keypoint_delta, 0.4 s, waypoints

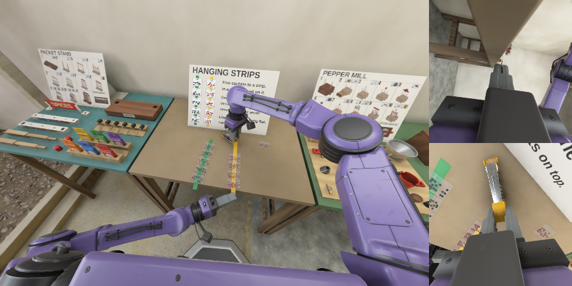R 97 504 461, 4 100 -5, 74 0 67, 20. L 67 545 191, 92 0 38, 0 -100 1, 2. Base. Camera 1307, 0 76 64, 100 0 0

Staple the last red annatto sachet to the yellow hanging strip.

R500500500482500484518500516 L500500500500505500500496500 B500500500
